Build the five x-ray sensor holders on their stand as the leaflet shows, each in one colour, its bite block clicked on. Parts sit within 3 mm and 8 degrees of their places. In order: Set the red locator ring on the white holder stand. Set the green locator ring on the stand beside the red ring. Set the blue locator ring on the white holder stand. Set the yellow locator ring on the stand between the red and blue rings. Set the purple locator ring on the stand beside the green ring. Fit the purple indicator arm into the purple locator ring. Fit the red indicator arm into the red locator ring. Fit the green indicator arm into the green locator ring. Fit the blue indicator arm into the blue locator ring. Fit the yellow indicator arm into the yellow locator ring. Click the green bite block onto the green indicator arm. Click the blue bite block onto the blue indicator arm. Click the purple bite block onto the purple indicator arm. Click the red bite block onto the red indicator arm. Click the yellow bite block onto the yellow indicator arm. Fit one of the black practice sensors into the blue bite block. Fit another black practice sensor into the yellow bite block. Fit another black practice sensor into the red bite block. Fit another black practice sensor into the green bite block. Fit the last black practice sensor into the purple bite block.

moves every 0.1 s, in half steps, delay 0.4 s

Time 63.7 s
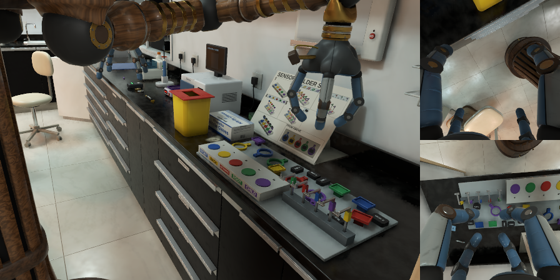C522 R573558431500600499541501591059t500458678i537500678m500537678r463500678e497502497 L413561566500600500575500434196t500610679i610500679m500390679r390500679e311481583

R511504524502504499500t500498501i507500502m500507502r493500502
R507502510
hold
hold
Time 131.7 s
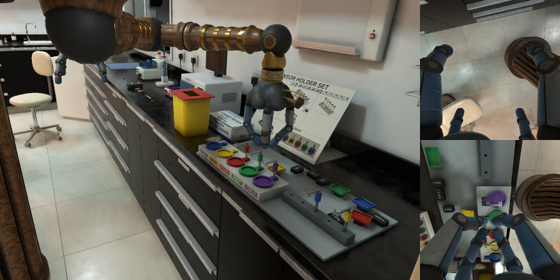C522 R548586451502600501403502526021t500479679i520500679m500520679r480500679e458519503 L380561544500600500590500456196t500610679i610500679m500390679r390500679e277479534

R545510414
R544510417
R537508426501502497500
R529506441
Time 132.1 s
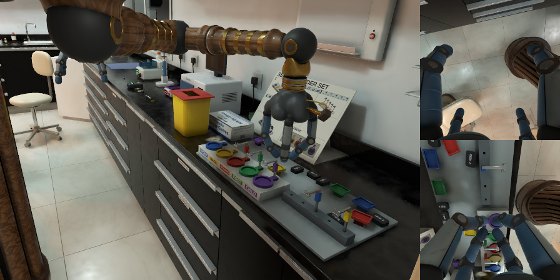C522 R559588432502600502404502528021t500479679i520500679m500520679r480500679e480520498 L380561544500600500590500456196t500610679i610500679m500390679r390500679e277479534

R521504458
R512502473
R506500484
R501498493
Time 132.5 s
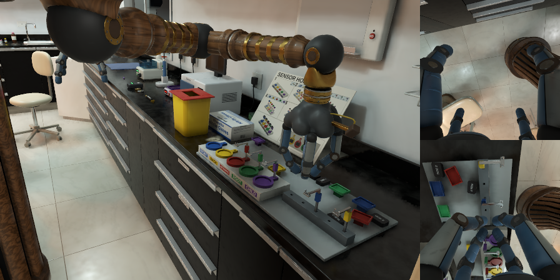C522 R568590415503600503404502529021t500479679i520500679m500520679r480500679e496521491 L380561543500600500590500456196t500610679i610500679m500390679r390500679e277479534

hold
hold
hold
R505510491
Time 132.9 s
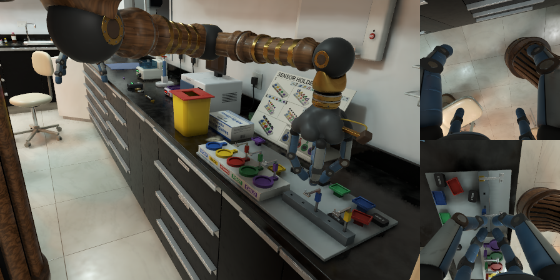C522 R569591412503600503404503529021t500479679i520500679m500520679r480500679e500521489 L380561544500600500590500456196t500610679i610500679m500390679r390500679e277479534

R508522488
R506532489e506528493
R505536491t500503500i497500500m500497500r504500500
R502526495t500505500i495500500m500495500r506500500
R499514498t500505500i495500500m500494500
